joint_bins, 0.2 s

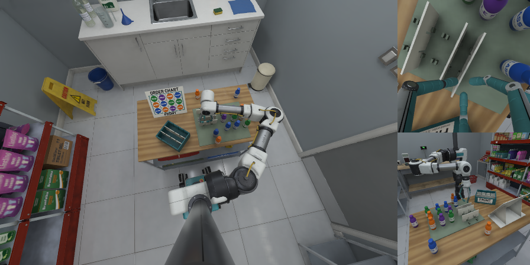R joints 84 51 -87 121 84 -89 -103, 512 -181 911, 0 1 -100, -99 11 0, 24, tips 0 -19 199, 16 9 200, -16 9 199. Torso joints 354. Base. Camera 63 -22 1854, 36 -9 -93, -24 -97 0

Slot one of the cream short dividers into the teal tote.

125 132 127 126 125 131 119 35 128 128 128 128 128 128 128 128 128 128 128 128 128
